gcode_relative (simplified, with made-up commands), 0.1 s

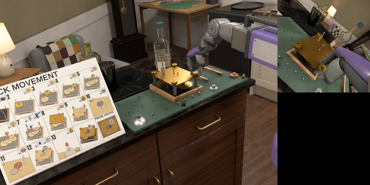R 648 212 102, -2 0 -100, 88 47 -2, 17, tips 14 30 121, 23 61 123, 6 63 122, -8 29 71, -17 30 62. Base. Camera -411 626 599, 88 -13 -45, -21 -97 -12

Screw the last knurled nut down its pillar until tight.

G91 G1 X0.0 Y0.0 Z0.0 A-0.1 B0.0 C-11.9 S1.8
M100 (ring) 0.1 -0.3 -1.1
